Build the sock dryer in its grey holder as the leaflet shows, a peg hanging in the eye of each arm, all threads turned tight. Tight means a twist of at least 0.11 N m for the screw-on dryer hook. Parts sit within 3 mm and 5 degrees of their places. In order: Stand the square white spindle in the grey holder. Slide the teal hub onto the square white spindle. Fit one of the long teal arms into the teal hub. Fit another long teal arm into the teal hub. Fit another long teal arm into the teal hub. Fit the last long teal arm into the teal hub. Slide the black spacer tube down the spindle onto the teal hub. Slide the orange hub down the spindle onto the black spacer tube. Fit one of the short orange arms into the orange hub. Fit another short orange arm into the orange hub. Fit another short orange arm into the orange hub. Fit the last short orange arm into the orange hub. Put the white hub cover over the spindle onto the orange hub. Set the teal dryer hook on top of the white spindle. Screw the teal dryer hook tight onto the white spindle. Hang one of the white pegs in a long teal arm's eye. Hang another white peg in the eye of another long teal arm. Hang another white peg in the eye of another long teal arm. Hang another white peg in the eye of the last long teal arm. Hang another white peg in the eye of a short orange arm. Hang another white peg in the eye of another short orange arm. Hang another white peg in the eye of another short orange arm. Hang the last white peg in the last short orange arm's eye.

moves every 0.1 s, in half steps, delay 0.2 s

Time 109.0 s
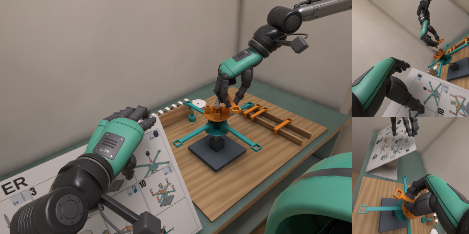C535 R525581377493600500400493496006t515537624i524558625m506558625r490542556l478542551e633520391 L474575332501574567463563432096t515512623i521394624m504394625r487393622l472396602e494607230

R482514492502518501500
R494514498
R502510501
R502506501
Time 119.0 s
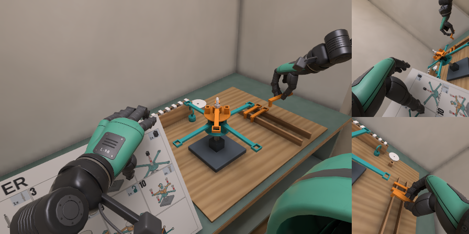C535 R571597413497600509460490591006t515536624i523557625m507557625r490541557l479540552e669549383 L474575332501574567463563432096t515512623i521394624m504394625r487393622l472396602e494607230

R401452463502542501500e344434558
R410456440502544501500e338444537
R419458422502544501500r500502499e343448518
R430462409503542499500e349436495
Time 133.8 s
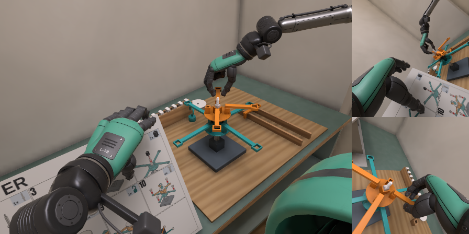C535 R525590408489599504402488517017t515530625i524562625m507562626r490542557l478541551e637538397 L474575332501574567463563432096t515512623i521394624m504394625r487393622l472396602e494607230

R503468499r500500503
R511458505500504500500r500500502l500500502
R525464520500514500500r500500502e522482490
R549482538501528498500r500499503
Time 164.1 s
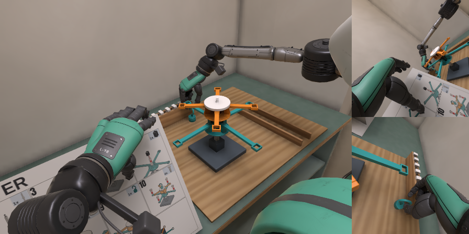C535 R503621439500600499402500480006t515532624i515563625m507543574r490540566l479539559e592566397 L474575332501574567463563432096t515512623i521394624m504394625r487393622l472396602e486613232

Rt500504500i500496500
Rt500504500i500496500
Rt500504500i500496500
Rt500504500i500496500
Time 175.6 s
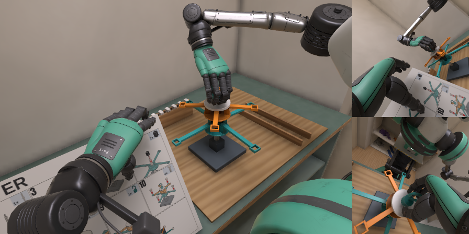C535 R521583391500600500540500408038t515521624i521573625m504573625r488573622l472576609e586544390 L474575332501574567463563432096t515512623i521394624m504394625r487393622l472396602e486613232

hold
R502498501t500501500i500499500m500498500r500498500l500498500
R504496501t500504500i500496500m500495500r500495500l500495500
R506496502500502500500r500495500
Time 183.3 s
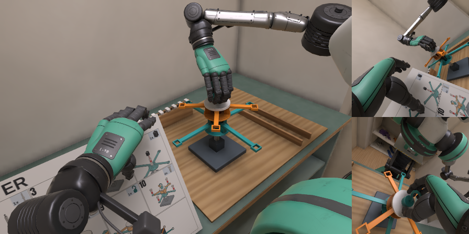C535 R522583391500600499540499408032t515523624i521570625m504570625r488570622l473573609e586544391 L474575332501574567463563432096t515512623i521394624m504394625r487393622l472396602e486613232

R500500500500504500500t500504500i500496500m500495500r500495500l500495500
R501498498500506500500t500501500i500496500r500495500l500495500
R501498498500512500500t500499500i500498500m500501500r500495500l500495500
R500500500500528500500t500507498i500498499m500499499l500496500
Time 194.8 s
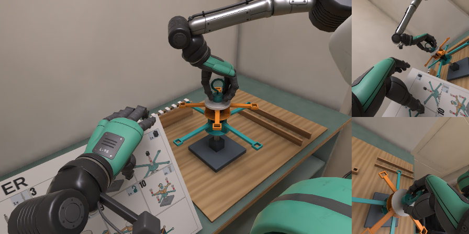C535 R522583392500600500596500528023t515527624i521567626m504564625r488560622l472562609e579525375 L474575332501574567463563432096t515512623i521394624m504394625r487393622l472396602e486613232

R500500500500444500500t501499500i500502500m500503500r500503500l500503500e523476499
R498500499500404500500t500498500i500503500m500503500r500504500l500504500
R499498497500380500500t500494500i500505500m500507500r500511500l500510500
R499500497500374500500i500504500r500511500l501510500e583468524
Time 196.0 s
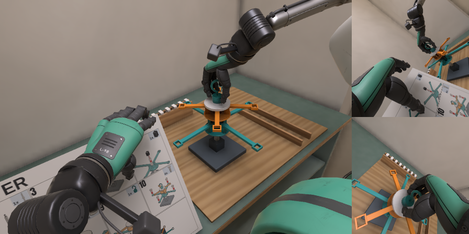C535 R521583391502600500427501569037t515521624i521573626m504573626r488573622l472575610e622525391 L474575332501574567463563432096t515512623i521394624m504394625r487393622l472396602e486613232

R499500502497392501500e530574532
R498498499497394501500e500600540
R500500500497394501500e475612538
R503502503496390501500
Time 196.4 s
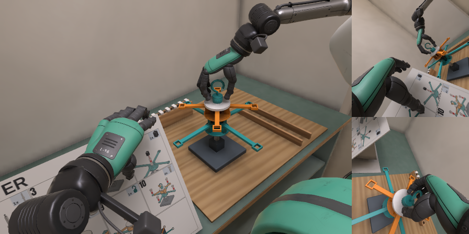C535 R521583390501600501400501499037t515521624i521573626m504573626r488573622l472575610e628541398 L474575332501574567463563432096t515512623i521394624m504394625r487393622l472396602e486613232

R503504503496382499500
R502500501496378499500e409532503
R501500498496374499500
R501500498498374499500e383500480
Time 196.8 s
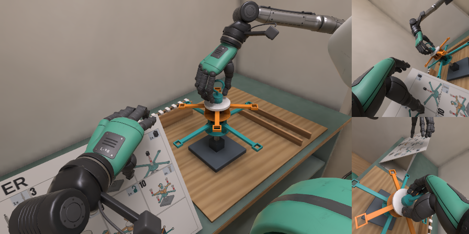C535 R522583391501600501431501428037t515521624i521573626m504573626r488573622l472575610e616554402 L474575333501574567463562431096t515512623i521394624m504394625r487393622l472396602e486613232

R501502498498380499500
R503498499498402499500e407488469
R503500499499424497500
R503500499501436498500e444466470
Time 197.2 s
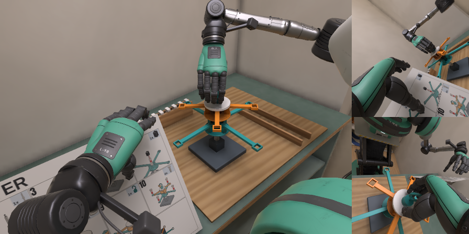C535 R522583391499600500504500400037t515521624i521573626m504573626r488573622l472575610e595554397 L474575332501574567463563431096t515512623i521394624m504394625r487393622l472396602e486613232

R501502498501444498500e453436464
R502498501501466498500
hold
R502500501e497492497
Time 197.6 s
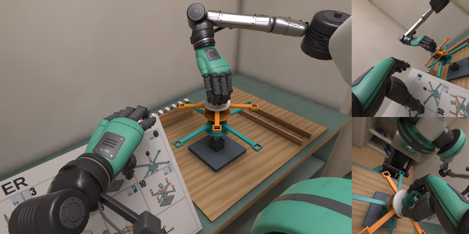C535 R522583391500600499540500408037t515521624i521573626m504573626r488573622l472575610e587545391 L474575332501574567463563432096t515512623i521394624m504394625r487393622l472396602e486613232

Re497492497
hold
Rt500501500i500497500m500499500r500499500l500501500
Rt500505500i500493500m500495500r500495500l500496500
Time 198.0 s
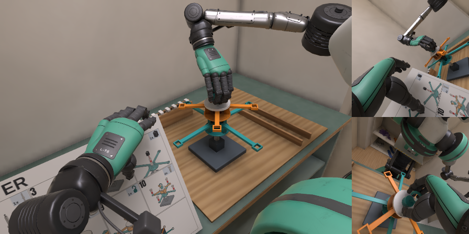C535 R522583391500600499540499408037t515521624i521573626m504573626r488573622l472575610e586544391 L474575333501574567463563432096t515512623i521394624m504394625r487393622l472396602e486613232

Rm500494500
Rt500505500i500493500m500494500r500495500
R500500500500502500500t500504500i500493500m500494500r500495500l500496500
Rt499500500i500493500m500494500r500495500l500495500
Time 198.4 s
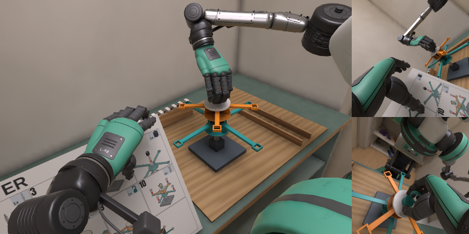C535 R522583391500600499540499408027t515525624i521567626m504567626r488569622l472572610e586544391 L474575332501574567463563432096t515512623i521394624m504394625r487393622l472396602e486613232

R500500500500504500500t500501500i500496499m500499500r500495500l500495500
R500500500500510500500t500509498i500495498m501499499r500493500l500491500
R500500500500520500500t502517496i499494498m501499499
R500500500500548500500t502521494i499491497m500497498
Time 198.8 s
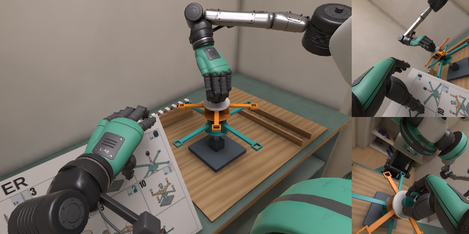C535 R522583391500600499537499407025t515524625i521563626m504565626r488562622l472565610e587544391 L474575332501574567463563432096t515512623i521394624m504394625r487393622l472396602e486613232

R500500500500586500500t502516496i499492497m500496498e580490532
R501500498500614500500t502512497
R501498498500624500500t502513497i500490497m500494498e624498533
R498500499500626500500t502515496
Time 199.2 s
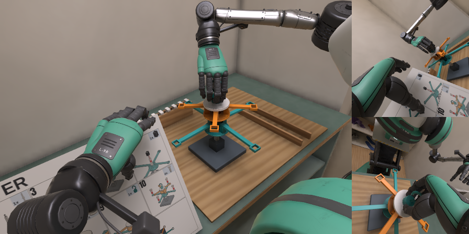C535 R522583391501600500486500401022t515527624i521563626m504566625r488558622l472560610e600543396 L474575332501574567463563432096t515512623i521394624m504394625r487393622l472396602e486613232

R497500501499626502500t502516495e614478504
R498498499499622502500i499490497
R498500499499618502500m501494498e579442475
R498498499499612502500
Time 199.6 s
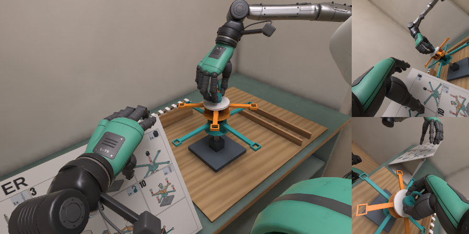C535 R522583391502600500416501445022t515528624i522563626m503566625r488558622l472560610e622539398 L474575332501574567463563432096t515512623i521394624m504394625r487393622l472396602e486614232

R498498499501608503500
R498500499502604501500e502404440
R498500499502604501500
R499500502503604499500e460420439
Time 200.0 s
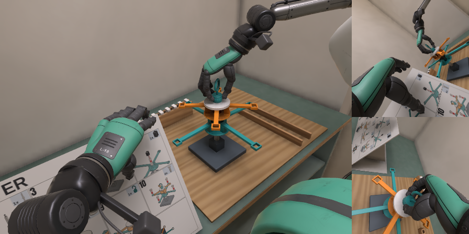C535 R521584391501600499402501518022t515528624i522563626m504566625r488558622l472560610e628524390 L474575332501574567463563432096t515512623i521394624m504394625r487393622l472396602e486613232

R499500502503608499500e444464470
R499500504501616498500e428504502
R498500506503624499500e408508500
R499500504503626499500
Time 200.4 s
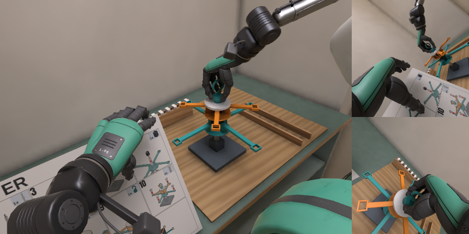C535 R521584391500600498440502580022t515528624i522563626m504566625r488558622l472560610e618515383 L474575332501574567463563432096t515512623i521394624m504394625r487393622l472396602e486613232

R499500502503626497500
R502500501501626496500e391514472
R504500501501626498500
R504500501501624498500t503516496
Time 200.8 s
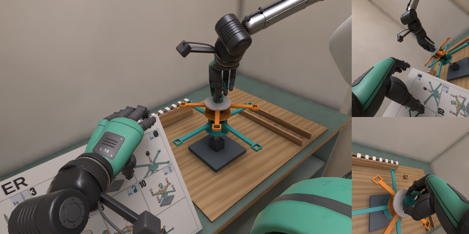C535 R521583392500600499522501598022t515528624i522563626m504566625r488558622l472560610e598515378 L474575332501574567463563432096t515512623i521394624m504394625r487393622l472396602e486613232

R504498501501624498500e415534476
R504498499501624496500
R503498499501596498500
R501498498501548498500
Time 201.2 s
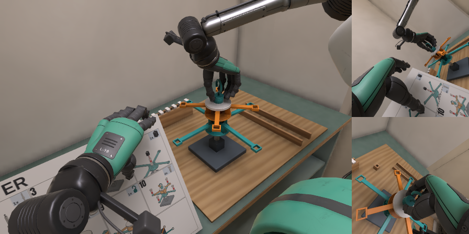C535 R522583392500600499588501547022t516527624i522563626m504566625r488558622l472560610e582522374 L474575332501574567463563431096t515512623i521394624m504394625r487393622l472396602e486613232

hold
R503498499t502513496i499491497m500495498
R503498499500500500500t502511498i499492498m500496499
hold
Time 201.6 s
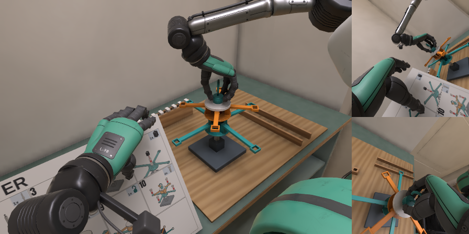C535 R522583392500600500596500527022t516527624i522563626m504566625r488558622l472560610e579525374 L474575332501574567463563432096t515512623i521394624m504394625r487393622l472396602e486613232

hold
Rt501508498i499495498m500497499
R500500500500498500500t500502499i500498499m500499499
R500500500500494500500t500499500i500501500m500501500r500501500l500501500
R500500500500482500500t500499500i500501500m500502500r500502500l500502500
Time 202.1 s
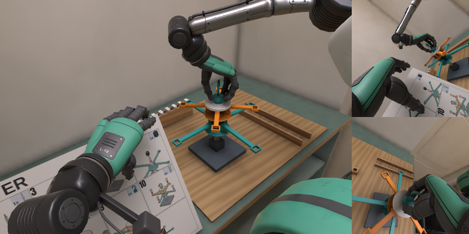C535 R522583392500600500596500528023t516526624i521564626m504566625r488558622l472560610e579525374 L474575332501574567463563432096t515512623i521394624m504394625r487393622l472396602e486613232

R500498500500444500500t500498500i500502500m500502500r500503500l500503500e525474500
R500500500500404500500t500498500i500502500m500503500r500503500l500503500
R499498497500380500500t500494500i500508500m500506500r500508500l500508500e569458513
R499500497500374500500t499496500m500505500r500510500l500510500
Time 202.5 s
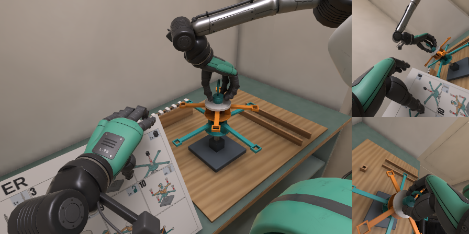C535 R521583392500600499581500559028t516524624i521566626m504568625r488561622l472563610e584521375 L474575332501574567463563432096t515512623i521394624m504394625r487393622l472396602e486613232

R498500499500374500500r500511500l501510500e593478531
R498500499497374501500t499500500l500507500
R499500497497374501500r500503500e610510545
R499500496499374502500
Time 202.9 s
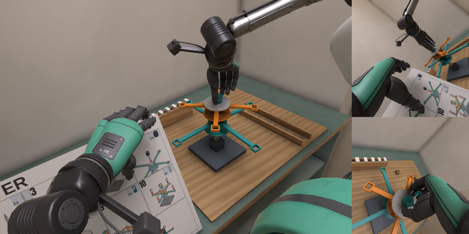C535 R521584392501600499506501600038t515520624i521573626m504573625r488573622l473574610e601517381 L474575332501574567463563432096t515512623i521394624m504394625r487393622l472396602e486613232

R501500496499374502500e608544549
R503498499499376502500
R502498501499384504500
R502500501497390503500
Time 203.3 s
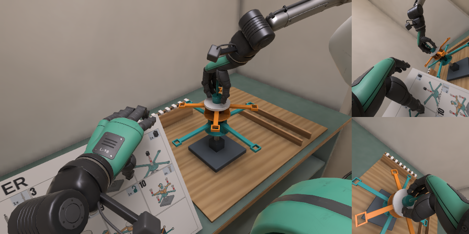C535 R521583391502600500427501569037t515521624i521573626m504573625r488573622l472575610e622524390 L474575332501574567463563432096t515512623i521394624m504394625r487393622l472396602e486613232

R500498500497394503500e532584537
R500500500497394501500e502602540
R501502503497392501500
R503502505497386501500
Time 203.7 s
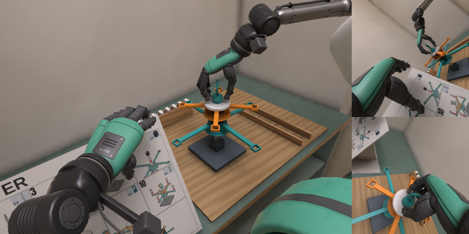C535 R521583390501600501400501500037t515521624i521573626m504573625r488573622l472575610e628541398 L474575332501574567463563432096t515512623i521394624m504394625r487393622l472396602e486613232

R501500503497382501500
R503500499496378499500
R501500498496374499500e389522494
R501500498496372499500
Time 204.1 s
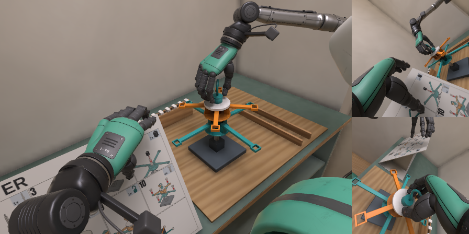C535 R522583391500600501431501428037t515521624i521573626m504573625r488573622l472575610e616553402 L474575332501574567463563432096t515512623i521394624m504394625r487393622l472396602e486613232

R503500499498380499500
R503500499499404497500e403498469
R503500499499426497500
R503498499501436498500e443462469
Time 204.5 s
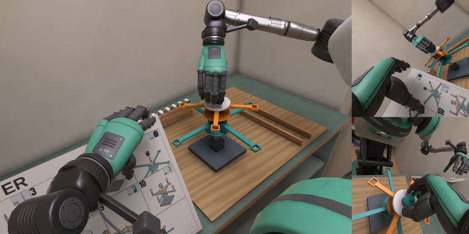C535 R522583391499600499503499400037t515521624i521573626m504573625r488573622l472575610e595554397 L474575332501574567463563431096t515512623i521394624m504394625r487393622l472396602e486613232

R502500501501444498500e457432463
R501498503501466498500
R500498500501486498500
hold
